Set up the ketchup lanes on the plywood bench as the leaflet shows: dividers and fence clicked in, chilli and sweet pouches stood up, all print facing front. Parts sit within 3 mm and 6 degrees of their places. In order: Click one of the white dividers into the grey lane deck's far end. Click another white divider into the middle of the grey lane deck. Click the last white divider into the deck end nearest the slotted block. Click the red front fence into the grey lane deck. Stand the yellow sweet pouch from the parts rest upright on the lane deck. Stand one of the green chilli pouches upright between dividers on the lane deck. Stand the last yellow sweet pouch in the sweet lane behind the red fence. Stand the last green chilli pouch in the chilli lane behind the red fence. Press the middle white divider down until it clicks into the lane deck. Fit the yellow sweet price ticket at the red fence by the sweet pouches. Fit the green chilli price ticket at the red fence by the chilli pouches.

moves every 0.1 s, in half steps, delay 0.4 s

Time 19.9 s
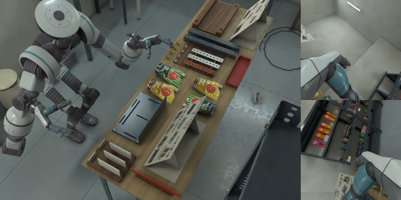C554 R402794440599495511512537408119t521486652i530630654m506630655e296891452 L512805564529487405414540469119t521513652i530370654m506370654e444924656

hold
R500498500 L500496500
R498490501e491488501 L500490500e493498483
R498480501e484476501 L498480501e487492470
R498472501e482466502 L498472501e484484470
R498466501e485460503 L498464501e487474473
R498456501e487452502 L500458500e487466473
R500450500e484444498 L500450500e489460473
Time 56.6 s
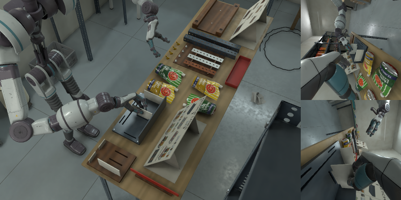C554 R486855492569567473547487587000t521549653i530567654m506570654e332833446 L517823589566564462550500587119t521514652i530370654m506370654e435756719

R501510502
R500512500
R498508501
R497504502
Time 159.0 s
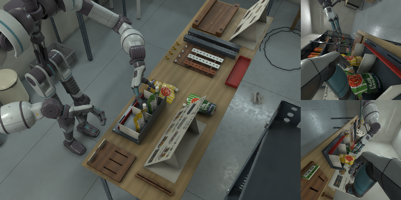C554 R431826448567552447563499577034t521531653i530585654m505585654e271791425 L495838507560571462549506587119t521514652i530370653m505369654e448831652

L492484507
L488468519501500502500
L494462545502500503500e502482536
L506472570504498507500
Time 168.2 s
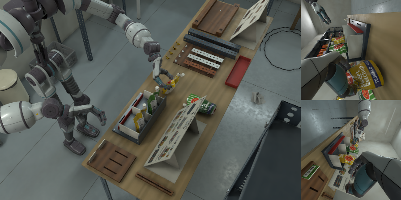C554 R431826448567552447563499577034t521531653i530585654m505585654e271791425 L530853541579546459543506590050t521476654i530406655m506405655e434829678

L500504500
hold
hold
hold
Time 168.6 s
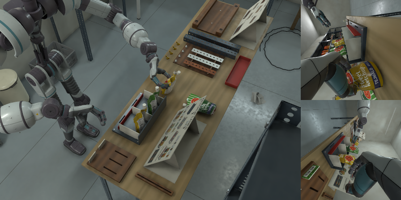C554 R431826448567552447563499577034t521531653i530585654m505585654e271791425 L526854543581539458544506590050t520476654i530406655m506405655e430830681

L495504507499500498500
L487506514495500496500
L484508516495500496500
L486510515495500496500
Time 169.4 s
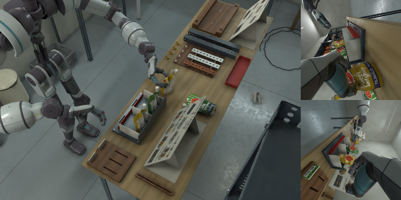C554 R431826448567552447563499577034t521531653i530585654m505585654e271791425 L523854546583535456544508590050t520476654i529406655m506406654e428829685

hold
hold
L502508499t502498500i500502500m500497501
L502510499t501514502i500487502m500484502
Lt502531500i500475501m500470501
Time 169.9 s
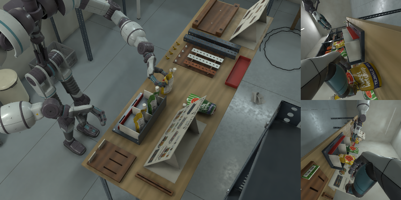C554 R431826448567552447563499577034t521531653i530585654m505585654e271791425 L522854547583534456544508589050t520476654i529406655m506406654e428828687

L501508502t502534497i501473498m500470499
Lt502526495i501477495m500476497
L502498499t500512497i501488497m500490499
Lt500503499i500495499m500498500
hold
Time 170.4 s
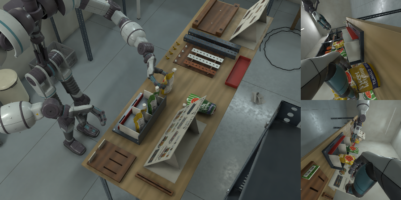C554 R431826448567552447563499577034t521531653i530585654m505585654e271791425 L522855547583534456544508589080t520490656i529391657m505389656e428828687

hold
hold
hold
hold
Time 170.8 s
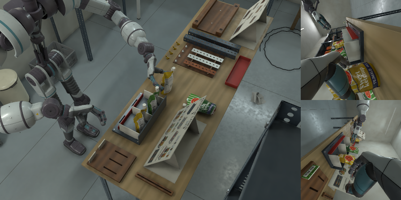C554 R431826448567552447563499577034t521531653i530585654m505585654e271791425 L523855547583534456544508589119t522515651i530370653m505369655e428828687

hold
hold
hold
hold
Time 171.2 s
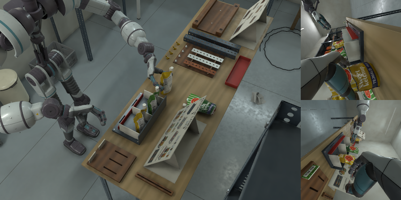C554 R431826448567552447563499577034t521531653i530585654m505585654e271791425 L523855547583534456544508589119t522514652i530370654m506369655e428828687

hold
hold
hold
hold
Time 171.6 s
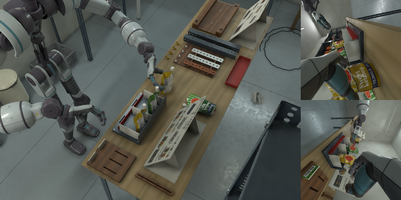C554 R431826448567552447563499577034t521531653i530585654m505585654e271791425 L523855547583534456544508589119t522514652i530370654m506369655e428828687

hold
hold
hold
hold
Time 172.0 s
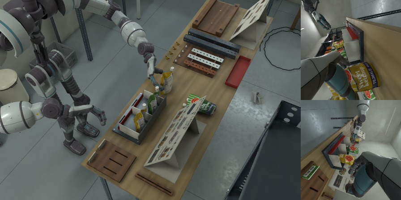C554 R431826448567552447563499577034t521531653i530585654m505585654e271791425 L523855547583534456544508589119t522514652i530370654m506369655e428828687

L500498500501502502500
L501498502502504503500
L501498502506506506500
L501500502508510509500
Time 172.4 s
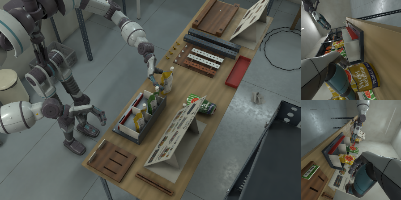C554 R431826448567552447563499577034t521531653i530585654m505585654e271791425 L523855547583534456544508589119t522514652i530370654m506369655e428828687

L503496501509512511500
L504496502512514514500
L504496500513516515500
L504496500514516517500
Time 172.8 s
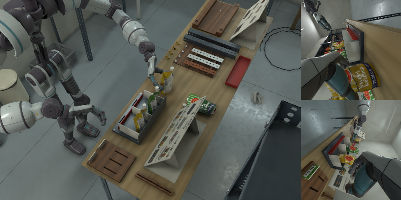C554 R431826448567552447563499577034t521531653i530585654m505585654e271791425 L523855547581538454547507588119t522514652i530370654m506369655e430825688

L503500501514516517500
L504498502514516517500
L504496502514516517500
L504496502513514515500
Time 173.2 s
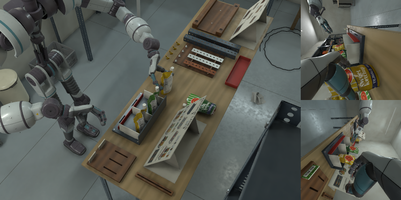C554 R431826448567552446563499577034t521531653i530585654m505585654e271791425 L523855547572549450555505584119t522514652i530370654m506369655e436820687

L501498502511512515500
L499500503510510513500
L499498503507508508500
L498498504505506504500
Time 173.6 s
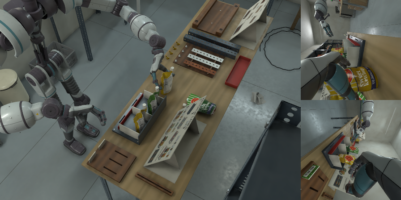C554 R431826448566552446563499577034t521531653i530585654m505585654e271791425 L523855547560562448563504577119t522514652i530370654m506369655e442817684

L498500504
L498500504
L499502503501500502500
L498500501
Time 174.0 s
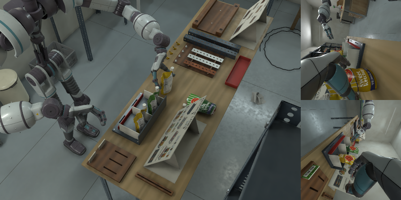C554 R431826448566552446563499577034t521531653i530585654m505585654e271791425 L523855548552568448568504574119t522514652i530370654m506369655e446815681

hold
hold
hold
L500500500500496500500t500493502i500503501m500504500
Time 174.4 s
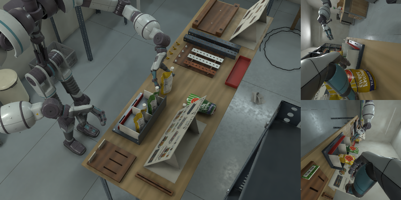C554 R431826448567552447563499577034t521531653i530585654m505585654e271791425 L522855549550570449569504573119t522514652i530370654m506369655e447814681

L499498498497492499500t500490502i500507501m500507500
L496496498497492499500t500487501i500510501m500510500
L496496498497492499500t500490500i500510500m500511500
Li500509500m500511500
Li500510500m500511500
L500498500t500512498i500510500m500511500
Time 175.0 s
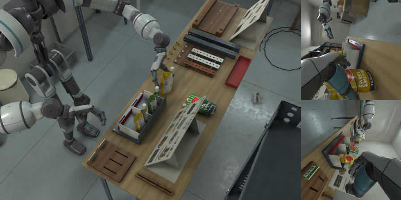C554 R431826448567552447563499577034t521531653i530585654m505585654e271791425 L522855549552569450567504574115t522509653i530374655m506373655e446814682

Li500511500m500511500
Li500511500m500511500
Li500511500m500512500
Li500511500m500512500
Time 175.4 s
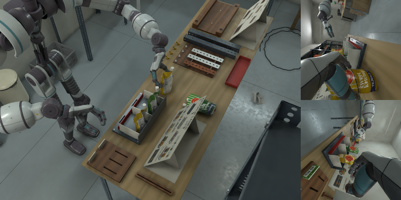C554 R431826448567552447563499577034t521531653i530585654m505585654e271791425 L522854548554569451564505577091t522498654i530387655m506387655e446814683

Lt500494501i500501499m500500499
Lt500481503i500507499m500502499
Lt500498500i500503500m500503500
Lt500500498m500504500
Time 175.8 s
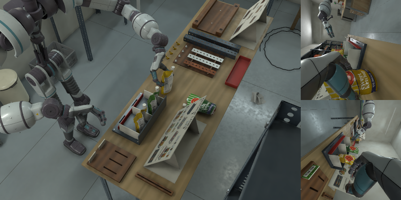C554 R431826448567552447563499577034t521531653i530585654m505585654e271791425 L521854548554568451564505577091t522509653i530399655m506398655e446814683

Lt500501498i500503500m500504500
Lt499494499
Lt499491500
Lt499489500
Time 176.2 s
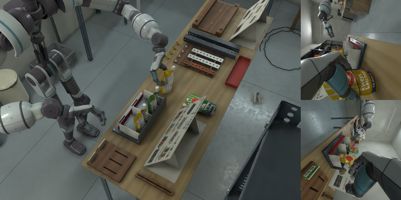C554 R431826448567552447563499577034t521531653i530585654m505585654e271791425 L521854548554568451564505577073t522498655i530406654m506404654e446814683

Lt500488500
Lt500487500
Lt500486500
Lt500491500i500506499m500503499
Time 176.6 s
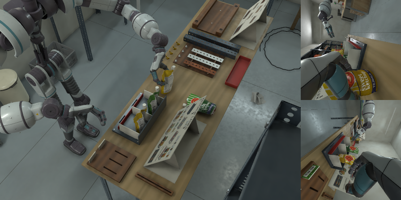C554 R431826448567552447563499577034t521531653i530585654m505585654e271791425 L521854548554569451564505577071t522498653i530407655m506407654e446814683

Lt501478498i500516497m500509498
Lt502466494i500524495m501514497
Lt502464493i500524495m501515497
Li500520495m501513497
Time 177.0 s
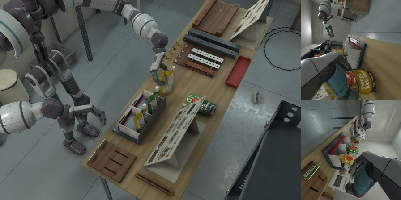C554 R431826448567552447563499577034t521531653i530585654m505585654e271791425 L521854548554569451564505577061t522488653i530406655m506407655e446814683

Lt500482496i499515497m500510499
Lt500491498i499510499m500507500
Lt499495499i499506500
Lt499495499
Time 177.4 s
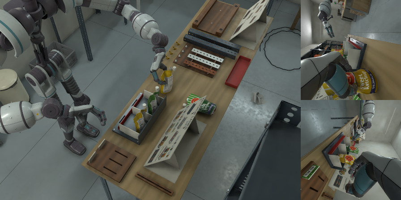C554 R431826448567552447563499577034t521531653i530585654m505585654e271791425 L522854548554569451564505577037t523473653i530417653m506414653e445814683

Lt499495499i500506499m500505499
Lt499495499i500505499
L501492502t499495499m500504499
L501480502502500499500i500504499m500503499
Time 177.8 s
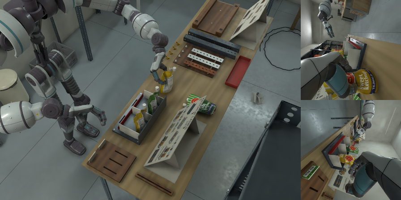C554 R431826448567552447563499577034t521531653i530585654m505585654e271791425 L522854548554569451564505577032t523472653i530421654m506420654e445814683

L497460499t499494500
L493440495502498499500t499493500
L487420489i500503499
L480406481t499492499
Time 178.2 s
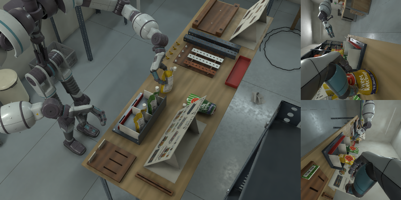C554 R431826448567552447563499577034t521531653i530585654m505585654e271791425 L521854548553569451564505577037t523477653i530421655m506421655e446814683

L470402476500496500500t499492499
L458406476500494500500m500503499
L440422479500490500500
L419446484500484500500
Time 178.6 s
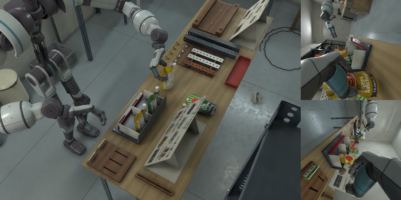C554 R432826448567552446563499577034t521531653i530585654m505585654e271791425 L521843547554569452563504577040t523481654i530420655m506420655e448810684

L404474477500482500500
L403490459498484501500
L412496440498486501500
L424500424498488501500m500503499
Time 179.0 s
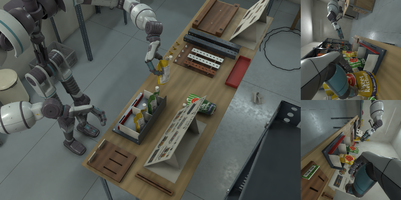C554 R432826447567552447563499577034t521531653i530585654m505585654e271791425 L513824543556569455560504580041t523481654i530419655m506420655e451804685

L433500416499490498500
L439500410499492498500
L441500409500494500500t499493499
L443500408500496500500
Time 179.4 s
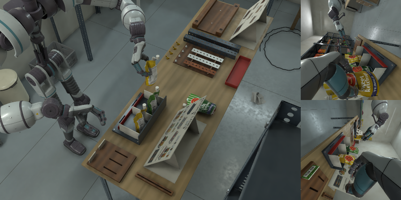C554 R431826448567552446563499577034t521531653i530585654m505585654e271791425 L494822535561569462549505587041t523481654i530420655m506420655e450808683

L447500408500496500500
L451500406
L453502407
L456502408e492536389
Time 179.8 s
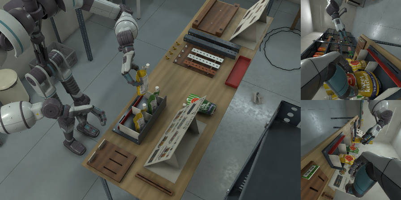C554 R432826448566552446563499577034t521531653i530585654m505585654e271791425 L483822520563569465544505590041t523481654i530419655m505420655e451822663

L461500421e489528405
L470500439e491518429
L483496462e497504458
L490500483
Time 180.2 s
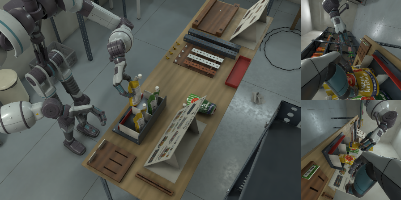C554 R431826448566552446563499577034t521531653i530585654m505585654e271791425 L472823498564569467542505591042t523482654i530420655m505420655e451831641

L494500494
hold
hold
hold
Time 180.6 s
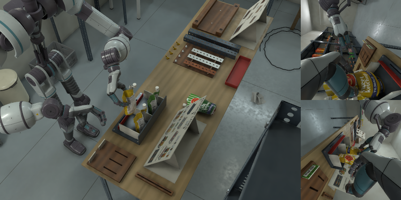C554 R431826447566552446563499577034t521531653i530585654m505585654e271791425 L466823485564569467542505591042t523481654i530419655m505420655e450835625

hold
L499506491501492497500
L499520482501486497500
L497544474500484500500
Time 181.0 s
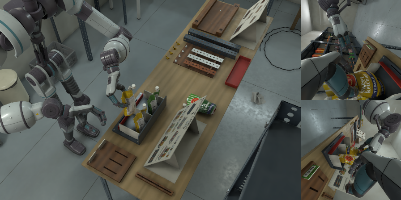C554 R431826448566552447563499577034t521531653i530585654m505585654e271791425 L465824484564569466542505591042t523481654i530420655m505420655e450835624

L499564475500484500500
L500578484
L499582494499496498500
L501568502499498498500
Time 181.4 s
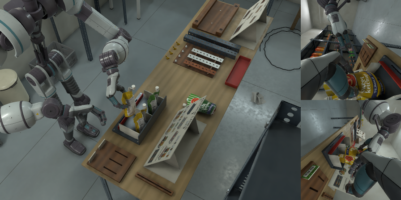C554 R431826448566552446563499577034t521531653i530585654m505585654e271791425 L466826482566569470538505592042t523482654i530420655m505420655e448837622

L500550504
L499530503
L498520501
L497510499
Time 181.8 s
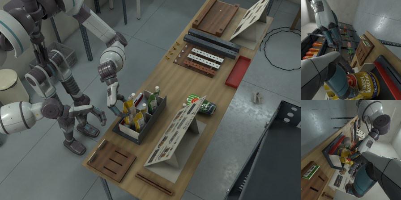C554 R431826447566552447563499577034t521531653i530585654m505585654e271791425 L466841478567569475531505595042t523482654i530420655m505420655e440844621

hold
hold
hold
hold
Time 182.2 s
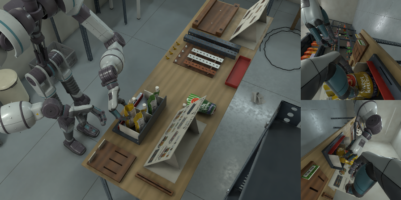C554 R431826448567552447563499577034t521531653i530585654m505585654e271791425 L466848479568569475530505595042t523482654i530420655m505420655e437846623

L500492500
L500488500
L498488501
L496494500
L496498500
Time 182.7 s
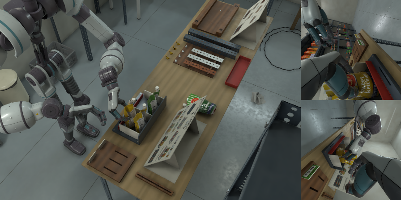C554 R431826448567552447563499577034t521531653i530585654m505585654e271791425 L466850479568569475530505595042t523482654i530420655m505420655e437846624

L496500500
L498504501
L498508501
hold
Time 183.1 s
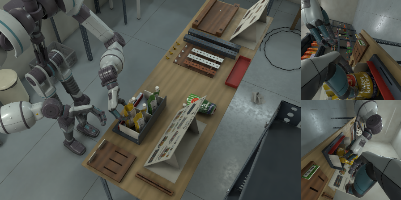C554 R431826448567552447563499577034t521531653i530585654m505585654e271791425 L466848479568569475530505595042t523482654i530420655m505420655e437846623

hold
hold
hold
hold
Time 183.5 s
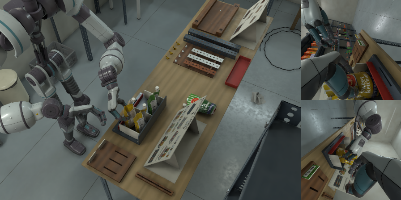C554 R431826448567552447563499577034t521531653i530585654m505585654e271791425 L465849479568569475530505595042t523482654i530420655m505420655e437846623

hold
L500500500
hold
L498502501
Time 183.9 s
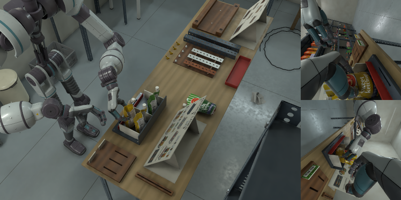C554 R431826448567552447563499577034t521531653i530585654m505585654e271791425 L465850479568569475530505595042t523482654i530420655m505420655e436846623

L498502501
hold
L500500500
hold
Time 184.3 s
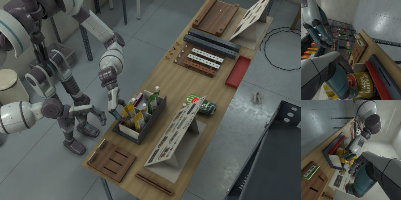C554 R431826448567552447563499577034t521531653i530585654m505585654e271791425 L465850479568569475530505595042t523482654i530420655m505420655e436846624

L500500500
hold
hold
L498498501
L501498502t498498501i500496502m500496501
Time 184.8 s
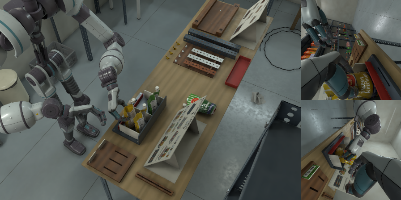C554 R431826448567552447563499577034t521531653i530585654m505585654e271791425 L465850479568569475530505595042t523481654i530420655m505420655e436846624

Lt498514502i500475504m500475503
L501498502t499527499i500461501m500462501
L501498502t500527496i499459496m501461497
L502500503t501521495i499472494m501471495
L502498503t500510497i500487496m500486497
L500498504t500503500i500497499
